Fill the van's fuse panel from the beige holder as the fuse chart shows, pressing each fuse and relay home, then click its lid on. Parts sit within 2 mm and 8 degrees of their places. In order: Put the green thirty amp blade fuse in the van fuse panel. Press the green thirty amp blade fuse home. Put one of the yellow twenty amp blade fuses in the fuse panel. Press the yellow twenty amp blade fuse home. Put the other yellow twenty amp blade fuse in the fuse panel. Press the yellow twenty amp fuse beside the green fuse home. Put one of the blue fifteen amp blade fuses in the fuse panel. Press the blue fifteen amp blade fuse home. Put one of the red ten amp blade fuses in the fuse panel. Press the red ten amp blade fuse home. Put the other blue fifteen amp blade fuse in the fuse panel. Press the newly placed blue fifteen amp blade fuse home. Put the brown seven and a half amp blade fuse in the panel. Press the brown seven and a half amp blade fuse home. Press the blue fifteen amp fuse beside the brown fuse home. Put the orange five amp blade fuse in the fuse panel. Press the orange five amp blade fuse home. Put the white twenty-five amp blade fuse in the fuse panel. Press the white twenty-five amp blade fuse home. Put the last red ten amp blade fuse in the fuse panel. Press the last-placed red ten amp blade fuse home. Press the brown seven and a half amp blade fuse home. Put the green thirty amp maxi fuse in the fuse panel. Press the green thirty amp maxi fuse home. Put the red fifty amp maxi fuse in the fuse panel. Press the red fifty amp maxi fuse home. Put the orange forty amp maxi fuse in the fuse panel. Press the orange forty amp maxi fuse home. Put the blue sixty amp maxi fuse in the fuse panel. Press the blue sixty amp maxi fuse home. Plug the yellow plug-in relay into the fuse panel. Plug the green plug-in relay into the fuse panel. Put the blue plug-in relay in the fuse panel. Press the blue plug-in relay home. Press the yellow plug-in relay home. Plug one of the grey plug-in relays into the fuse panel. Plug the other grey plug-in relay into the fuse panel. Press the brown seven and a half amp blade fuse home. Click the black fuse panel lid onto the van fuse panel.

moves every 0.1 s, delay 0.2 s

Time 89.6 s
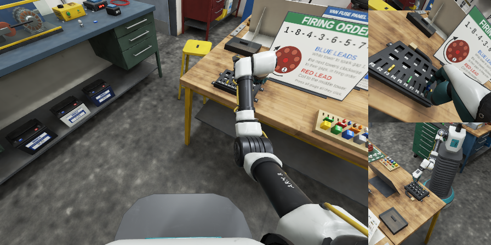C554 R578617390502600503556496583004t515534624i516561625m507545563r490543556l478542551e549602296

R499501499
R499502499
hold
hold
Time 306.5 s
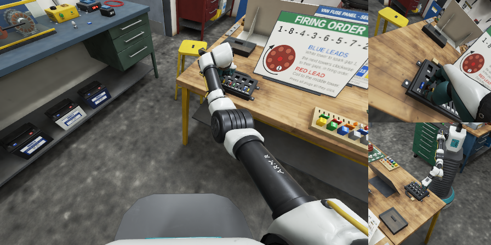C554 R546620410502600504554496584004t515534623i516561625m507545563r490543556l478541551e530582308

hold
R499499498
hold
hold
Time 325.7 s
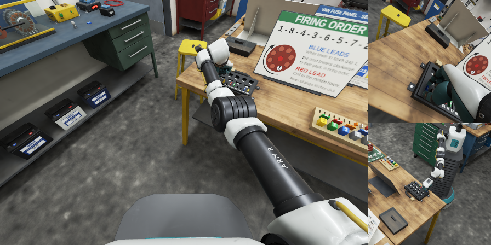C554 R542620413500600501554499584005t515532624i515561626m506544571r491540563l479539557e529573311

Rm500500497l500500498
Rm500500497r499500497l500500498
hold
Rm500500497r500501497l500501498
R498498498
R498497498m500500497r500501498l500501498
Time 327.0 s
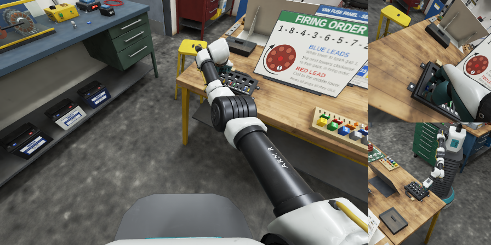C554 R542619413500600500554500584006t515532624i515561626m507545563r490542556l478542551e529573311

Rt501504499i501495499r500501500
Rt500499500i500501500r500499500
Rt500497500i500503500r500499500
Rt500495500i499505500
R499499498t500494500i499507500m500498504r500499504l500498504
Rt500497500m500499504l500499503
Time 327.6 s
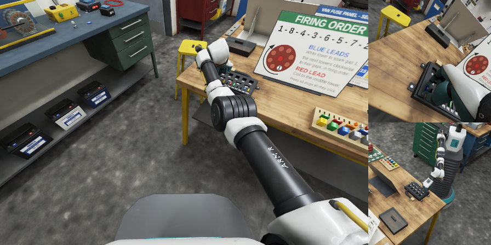C554 R542620413500600500554500584009t515530624i515563626m507545563r490542556l478542551e529573311

Ri500506499m500499507r500499507l501498505
Rm500500504
Rr500499503l500500502
Ri500501500m500500502r500500502l500500502
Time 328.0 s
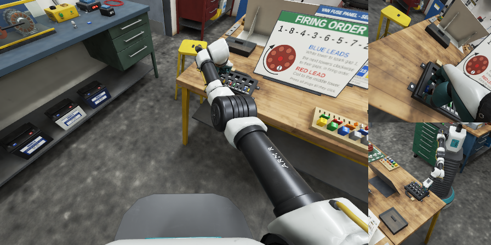C554 R542620413500600500554500584016t515526624i515569625m507544569r490540562l478540555e529573311

Rt500505499i500497500m499500504r500500502l500500503
Rt501512498i501490499m500500501r500501499l501500501
Rt501518495i502484496m500500497r500500497l501501498
R499492498i502486496m500500497
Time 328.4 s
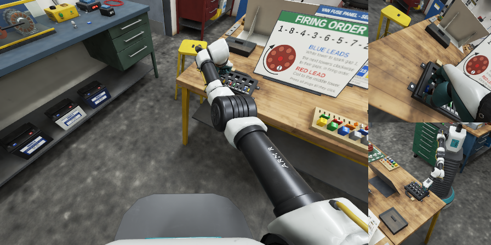C554 R542620413500600500554500584011t515529624i515567625m506544573r490540565l479540558e529573311

R499481498t501510497i501493498m500500497r500500497l501500498
R506471496t500500501i500502501m500500497r500500497l500500498
R517469488t499488503i498510503m500500502r500500502l500500502
R531474481
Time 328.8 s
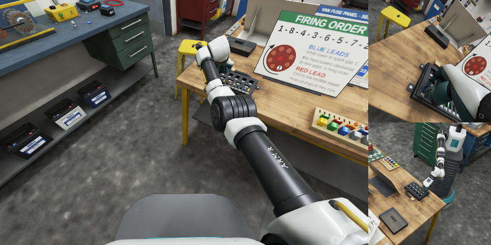C554 R543614412500600501554499584000t516539621i517558623m507544568r490540561l479540555e529573311

R532482481l500500503
R520491488m500500502r500500502
Rm500500502r500500502l500499501
R498498499m500500502
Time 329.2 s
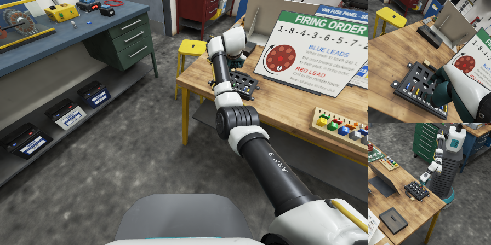C554 R553607407500600501554500584014t515527624i515568625m507543571r490540564l479540558e533581309

R499498499m500500502r500500502l500499501
R505496495
R514494491l500500501
R527492485
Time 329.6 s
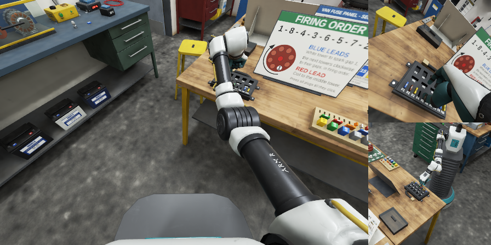C554 R554607406500600500554500584014t515526624i515568625m507543574r490540566l479539559e534582308

R539492478
R546492474
R549493472
R549493473499501500500
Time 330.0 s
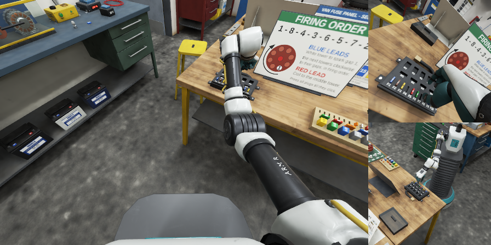C554 R566605400500600501554499584014t515526624i515568625m507543574r490540566l479539560e539586307

R548494473
R548494473
R549496472
R549496473500501500500
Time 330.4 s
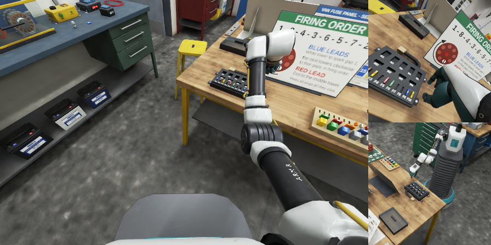C554 R588603388500600500555500584014t515526624i515568625m507543574r490540566l479539560e557594301

R549497473
R548497473
R548498473
R549498473500501500500
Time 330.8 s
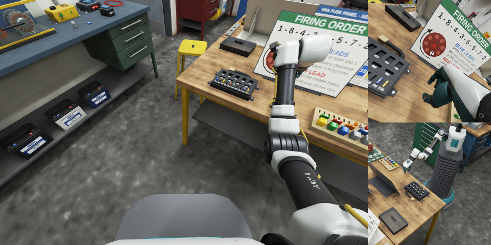C554 R608602378500600500555500583014t515526624i515568625m507543574r490540566l479539560e574596293

R549499473
R548500473
R548500473
R548501472500501499500
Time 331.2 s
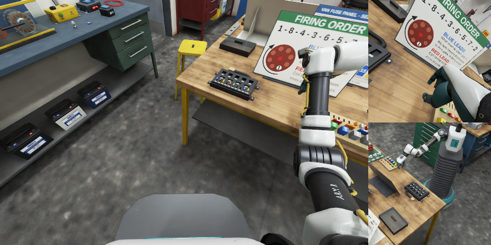C554 R628603368500600500556500583014t515526624i515568625m507543574r490540566l479539560e591594282

R549502472
R548503473
R548503473
R548504473500501500500
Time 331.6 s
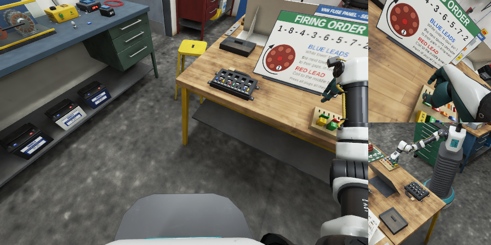C554 R645604359500600500557500582014t515526624i515568625m507543574r490540566l479539560e602590272

R548505473
R544507475
R540507477
R533508480
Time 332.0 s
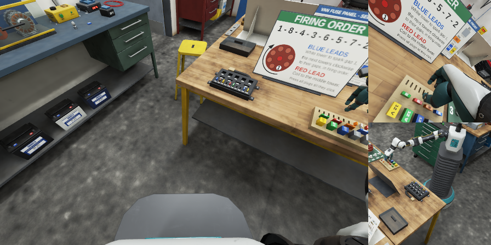C554 R667607347500600499557501582014t515526624i515568625m507543574r490540566l479539560e612581261

R527508484
R519508488
R512508492
R504506495
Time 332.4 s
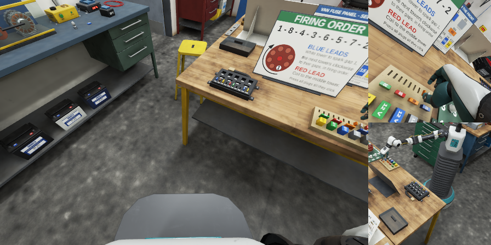C554 R679611341500600500557501582014t515526624i515568625m507543574r490540566l479539560e614578261

hold
hold
R499497498
hold
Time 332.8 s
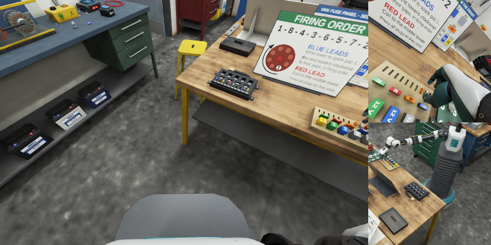C554 R681613340500600500557500582014t515526624i515568625m507543574r490540566l479539560e614578261

hold
hold
hold
R497497498
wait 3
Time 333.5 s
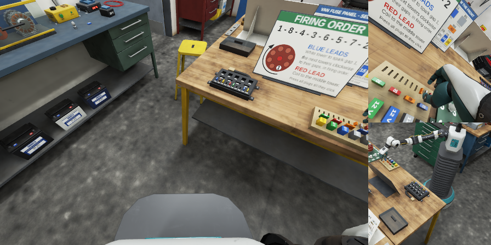C554 R681613340500600500557500582014t515526624i515568625m507543574r490540566l479539560e614578261

R499499498502500502500
R500500498504500505500
R501502497505501506500
R500502497505501507500
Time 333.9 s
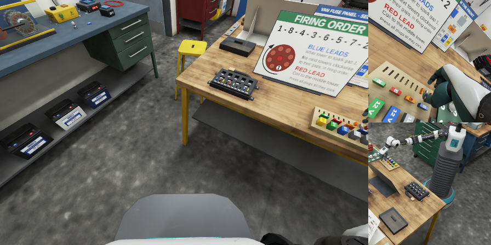C554 R681613340497600502557500582014t515526624i515568625m507543574r490540566l479539560e614577261

R500503496505500507500
R500502497506500506500
R500505497505500506500
R500507497504500506500
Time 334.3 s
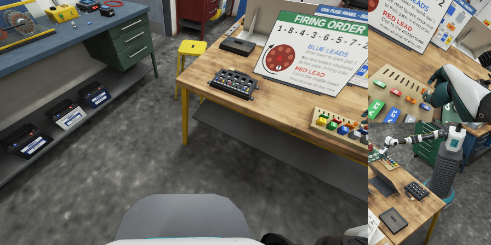C554 R681615340488599509558500582014t515526624i515568625m507543574r490540566l479539560e615576261

R498510498
R498513498501500501500
R497512498
R497507498
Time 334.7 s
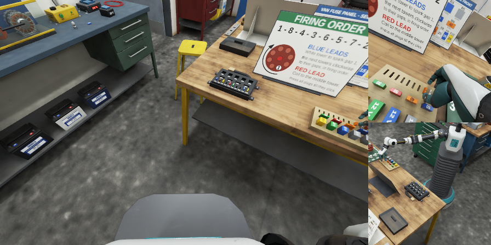C554 R682620340482598513558500582014t515526624i515568625m507543574r490540566l479539560e614576263

R497503497
hold
hold
R498498498
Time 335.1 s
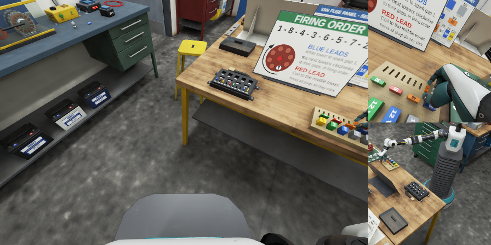C554 R682623340482598513558500582014t515526624i515568625m507543574r490540566l479539560e613576264

hold
Rt500499500
hold
Rt500504500i500496500
hold
Ri501495500
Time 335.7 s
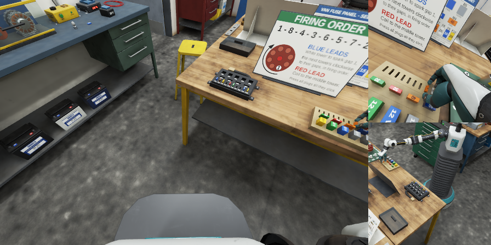C554 R682623340482598513558500582014t515526624i515568625m507543574r490540566l479539560e613576264

Rt500504500i501495500
hold
Rt500504500i499500500
Rt500502499i500497499
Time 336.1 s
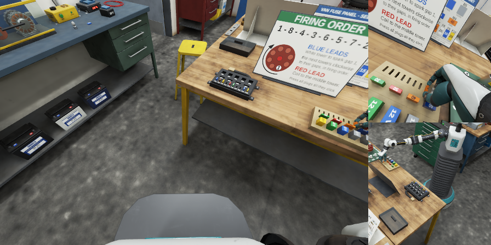C554 R682623340482598513558500582008t516530624i516563626m507543574r490540566l479539560e613576264

Rt500506498i501492498m500500499r500500498l500500498
Rt500510497i502487496m500500497r500500497l501500497
Rt500512497i502487496
Rm500500497r500500497l501501497
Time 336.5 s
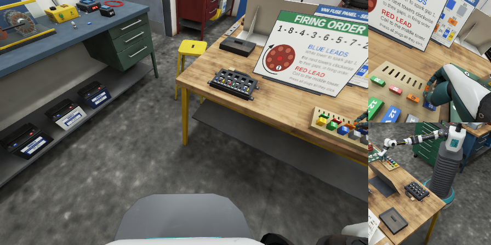C554 R682623340482598513558500582006t516531624i516561625m507543573r491540565l479539558e613576264

Rm500500497r500500497
Rm500500497l500500498
Rm500500497r500500497l500500498
hold
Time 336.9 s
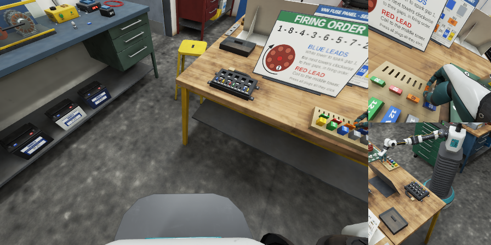C554 R682623340482598513558500582005t515532624i516561625m507544568r491540561l479540555e613576264

Rm500500497r499500497l500501498
hold
R497498498m500500497r500501498l500501498
hold
R497498497
Rt501512496m500501499r499501499l500501499
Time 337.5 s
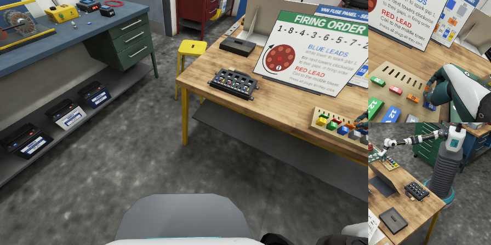C554 R682623340482598513558500582005t515532624i515561625m507544564r490541557l479541552e613576264

hold
hold
R497496498t501511497r500502499
R497494498
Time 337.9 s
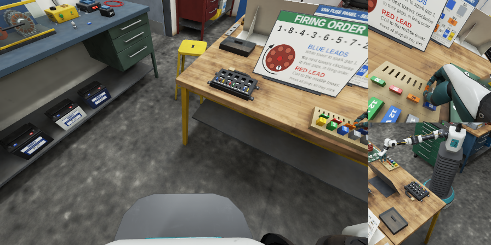C554 R682623340482598513558500582005t515532624i515561625m507545563r490541556l478542551e613577263

R497491498
R497490497
R497489497t501508498i502492498
R497487498t501504499i501495499r500500501l500499501
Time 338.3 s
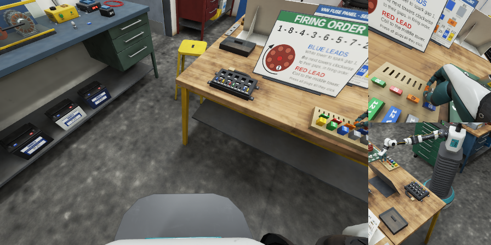C554 R682621340482598513558500582006t515532624i515561625m507545563r490543556l478542551e614576263

R498482498m499500501
R496477499m499500502r500499502l501499502
R487474503t500505499
R475474509
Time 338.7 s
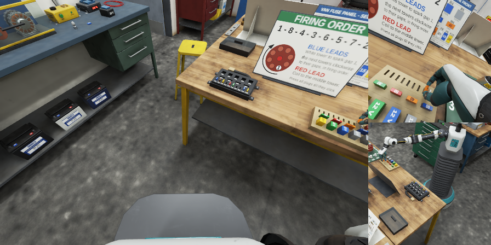C554 R682615340482598513558500582007t516531624i516562626m506545564r490543557l478541552e615574261

R461477516500500499500
R452481521t500506498i500493498
R447486524499499499500t501508498i501492497
R446487525499499498500t501509498i502490497m500500499r500501499l500501499
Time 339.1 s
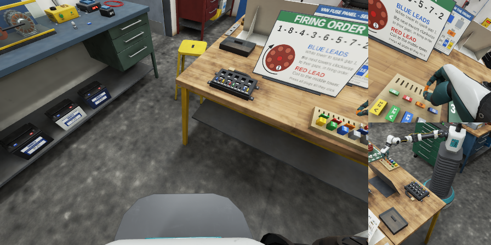C554 R668606346484598512558499582007t515531624i516562626m506545565r490542558l479541553e617575255

R446489525499499498500t501510497i502489496r500501498
R446491525499500497500t501512497m500500498
R446493526499499497500t501512496i501488496l500500499
R445494526498499497500
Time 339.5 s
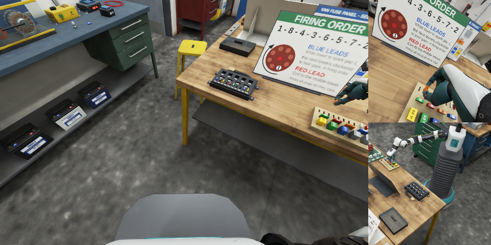C554 R648603356487599511557499582006t515532624i516561625m506545564r490543557l478542552e612583260

R445494526498499497500
R445495526498499496500t501508498i501492498
R445496526499499496500t501506498i501493498
R446498525498499496500t501504499i501495499m500500501r500500501l501500501
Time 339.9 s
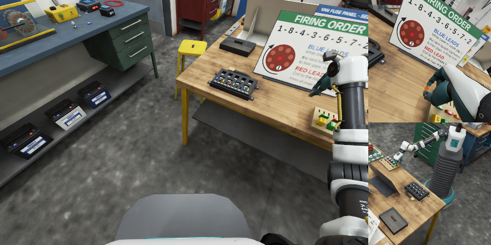C554 R626601367491599508556498583006t515532624i515561625m506545563r490543556l478542551e596594276

R447499525498499496500t500504499m500500502
R446500525498499496500t500505499r500499502l501499502
R446501525498499497500m500500502
R446502525499500497500
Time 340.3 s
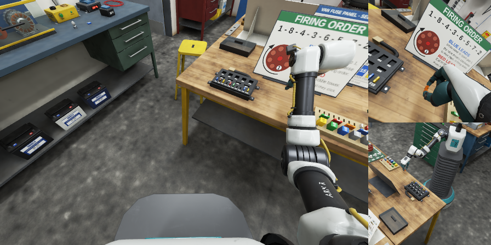C554 R608601376496600506555497583007t516531624i516562625m506544564r490543557l479542552e581598287

R446503526499500497500
R447505525499499497500
R450506524
R455508521
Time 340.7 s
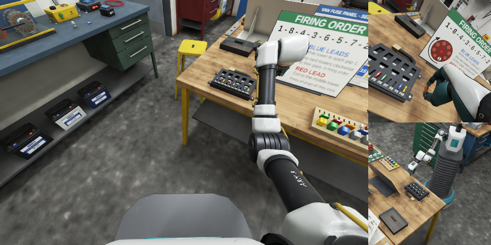C554 R584603388500600504554497584007t515531624i516562625m506544565r490542558l479541553e555597299

R462508517500500499500
R470509513
R480509509
R488509505
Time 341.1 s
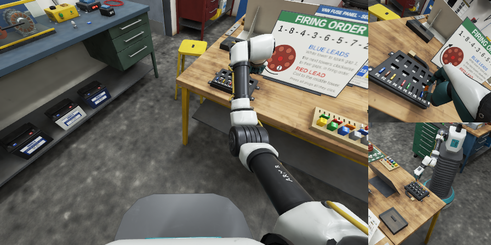C554 R570606395502600503554497584007t515531624i516562625m506544565r490542558l479541553e544595302

R494505501
R497501499
hold
hold
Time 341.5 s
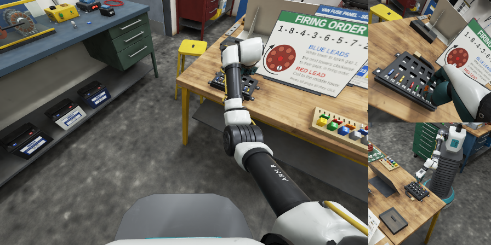C554 R565610397502600503554496584007t515531624i516562625m506544565r490542558l479541553e540595302

R499498499
hold
R501498500
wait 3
R499505499500500499500
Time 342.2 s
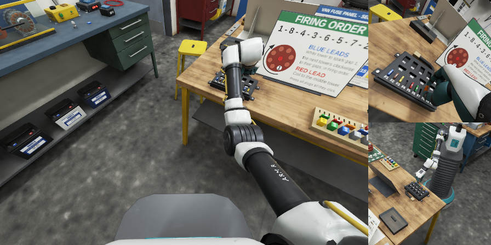C554 R566610397501600503554496584007t515531624i516562625m506544565r490542558l479541553e540594302

R500511499t501508498i501492497
R500515499i501491497m500500499r500501499l500501499
R500512499t501509498m500500498r499501498
R499509499m500501498l500501498
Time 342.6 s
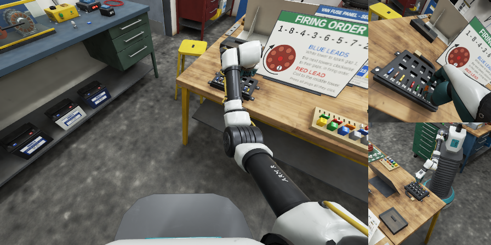C554 R566613397502600503554496584006t515531624i516561625m506544565r490542558l479541553e540595302

R499506499
hold
hold
R499498499
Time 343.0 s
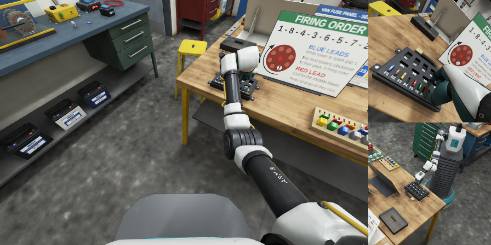C554 R566617397502600503554496584007t516531624i516561625m506545563r490543556l478542551e540597301

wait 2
R499499499t501513496i502488496
R498500499t501514496i502487496
R499502499
R499502499
hold
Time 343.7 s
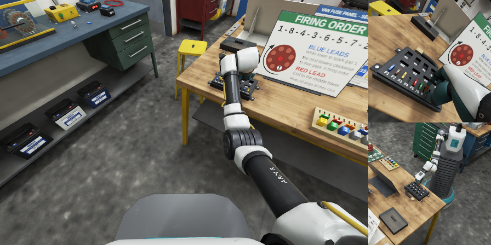C554 R566618397502600503554496584006t515532624i516561625m506545563r489543556l478542551e540597300

Rt502516494i503483494
Rt502519493i503480493
Rt502522492i504478491
Rt503525490i505475489
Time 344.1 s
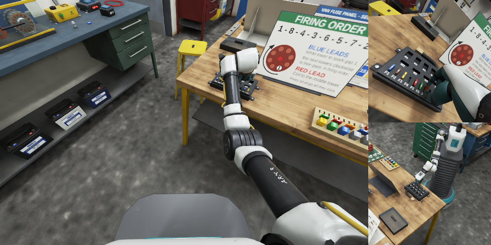C554 R566618398502600504554496584005t516533624i515561625m506545563r489543556l478542551e540597301

R499501499t504536483i507465481
R499502498t505538481i508463479
R499503498
R499504498t505538480
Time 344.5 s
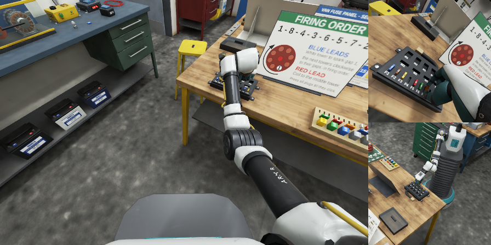C554 R566618398502600504554496584005t515533624i516560625m506545563r489543556l478542551e541597301

R499504498499500500500
hold
hold
R499504499
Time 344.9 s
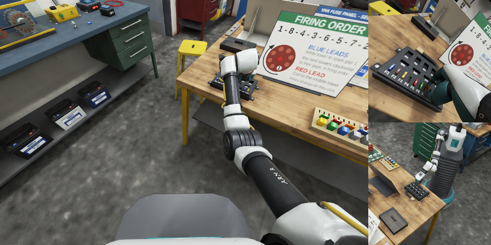C554 R566619398502600504554496584004t516534623i515561625m506545563r489543556l478542551e541598301

R498505498t505537481i508462478r500501499
R498506498
R499507498
R499507498
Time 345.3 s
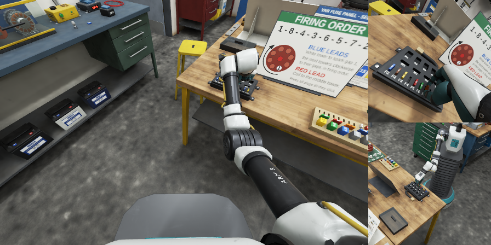C554 R566619398503600504554495584004t516534623i516561625m506545563r490543556l478542551e541598301

hold
hold
R499508498
R498509497
R498510497
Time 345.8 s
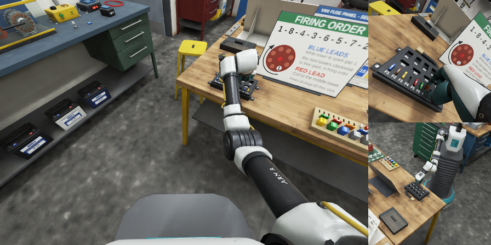C554 R566619398503600504554495584004t516534623i516561625m506545563r490543556l478542551e541598301

hold
hold
R499511497
R499512497
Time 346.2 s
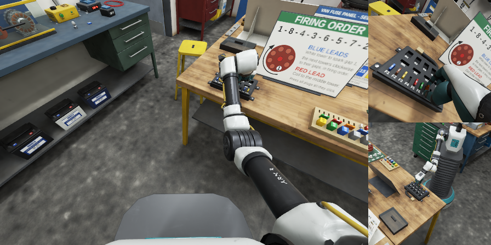C554 R566619398503600504554495584004t516534623i516561625m506545563r490543556l478542551e541598301

R499513497
hold
hold
R497513498
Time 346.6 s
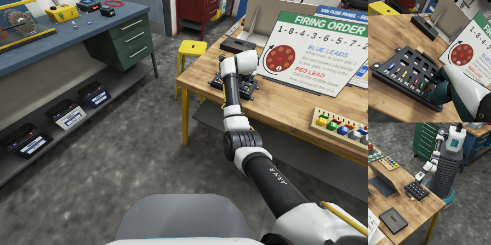C554 R567619398503600505554495584004t515534623i516561625m506545563r490543556l478542551e541598301

hold
hold
hold
R498509498
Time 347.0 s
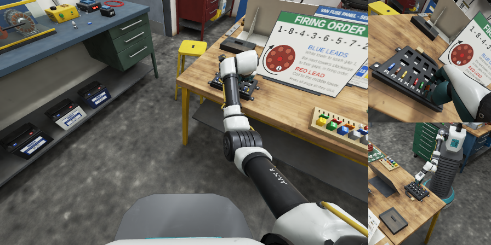C554 R566620398503600505554494584004t515534623i516561625m506545563r490543556l478542551e541598301

R498505498
R498501499
R498499499
R498499499
